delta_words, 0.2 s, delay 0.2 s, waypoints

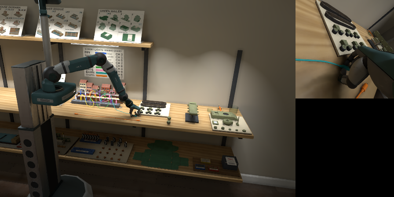R -75 828 1764, 0 100 0, 90 0 43, 3, tips 17 33 106, 18 60 107, 7 43 69. Base. Camera 822, 1 35 94, 100 -4 0

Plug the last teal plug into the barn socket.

R down 1 tipaway 0 close 2t500502499i500498499m500500497 B500500500
